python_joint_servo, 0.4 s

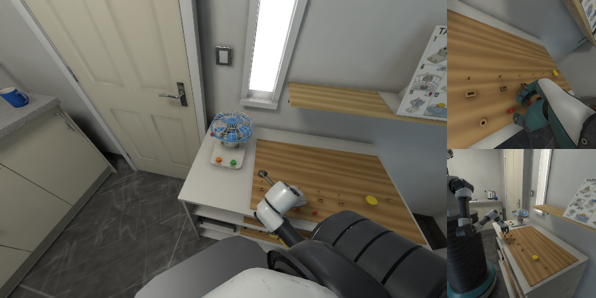R joints -31 21 131 -20 -101 92, 207 -391 69, 0 0 -100, 10 -99 0, 24, tips 15 27 124, 24 66 126, 6 66 126, -10 40 66, -22 39 59. Torso joints 385. Base. Head -26 47. Camera 68 -39 705, 60 -30 -74, -44 -90 0
arm.servo_j([-0.534, 0.364, 2.286, -0.345, -1.755, 1.600])
arm.gripper.move(0.024)
arm.move_thumb(0.015, 0.027, 0.124)
arm.move_index(0.024, 0.066, 0.126)
arm.move_middle(0.006, 0.066, 0.126)
arm.move_ring(-0.010, 0.040, 0.066)
arm.move_little(-0.022, 0.039, 0.059)
torso.move(0.385)
base.move(0.000, 0.000, 0.000)
head.move(-0.455, 0.822)

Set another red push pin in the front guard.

arm.servo_j([-0.538, 0.314, 2.187, -0.383, -1.647, 1.610])
arm.move_middle(0.007, 0.067, 0.126)
arm.move_little(-0.021, 0.039, 0.058)
